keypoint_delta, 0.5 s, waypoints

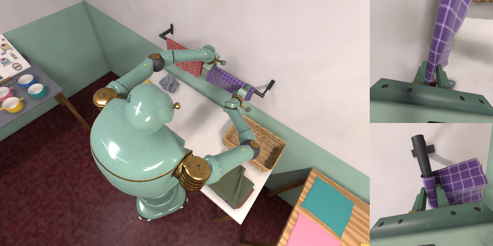R 439 827 757, 64 7 77, -4 100 -5, 24. L 238 821 928, 37 82 45, -52 58 -63, 24. Base. Camera 1288, 5 86 51, 100 -6 0

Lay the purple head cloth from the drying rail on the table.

R493500492501503499501494500 L497495498504497502499502496 B500500500
